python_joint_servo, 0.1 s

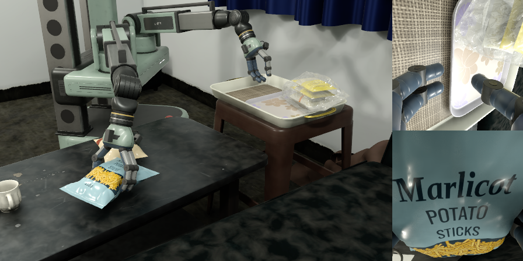R joints 65 90 266 -17 -70 -40, 318 -893 470, -11 -42 -90, 94 -35 5, 89, tips 0 -54 145, 12 52 147, -12 53 146. L joints -31 98 172 10 -59 165, 663 -247 581, 46 -45 -77, 54 -54 64, 30, tips 0 24 145, 12 -23 146, -12 -23 146. Torso joints 181. Camera 739 -1762 1020, -20 89 -40, 98 21 -2
right.servo_j([1.127, 1.571, 0.266, -0.300, -1.230, -0.706])
right.gripper.move(0.089)
right.move_thumb(0.000, -0.054, 0.145)
right.move_index(0.012, 0.052, 0.147)
right.move_middle(-0.012, 0.053, 0.146)
left.servo_j([-0.547, 1.703, 0.172, 0.173, -1.024, 2.871])
left.gripper.move(0.030)
left.move_thumb(0.000, 0.024, 0.145)
left.move_index(0.012, -0.023, 0.146)
left.move_middle(-0.012, -0.023, 0.146)
torso.move(0.181)

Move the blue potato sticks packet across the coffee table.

right.servo_j([1.134, 1.530, 0.266, -0.305, -1.185, -0.703])
right.gripper.move(0.085)
right.move_thumb(0.000, -0.052, 0.146)
right.move_index(0.012, 0.051, 0.147)
right.move_middle(-0.012, 0.050, 0.146)
left.servo_j([-0.546, 1.703, 0.172, 0.174, -1.024, 2.870])
left.gripper.move(0.031)
